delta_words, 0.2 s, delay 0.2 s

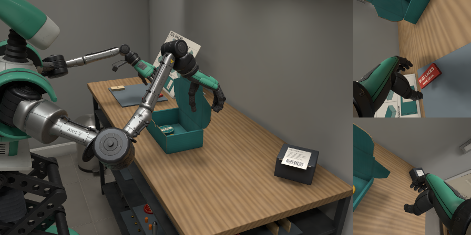R 94 438 1034, 0 100 0, 97 0 25, 52, tips 15 13 124, 21 80 125, 4 80 125, -13 81 122, -28 83 109. L -115 596 1676, 36 86 35, -70 0 72, 84, tips 15 3 124, 21 -96 125, 4 -96 126, -13 -96 122, -28 -98 106. Base. Camera 1452, 0 42 91, 100 -1 0

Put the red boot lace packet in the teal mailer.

R right 0 close 1t500500500i500500500m500500500r500501500l500500500 L down 53 away 5 tipaway 0 close 19t499489500i500511500m500508500r500509500l501506502 B500500500
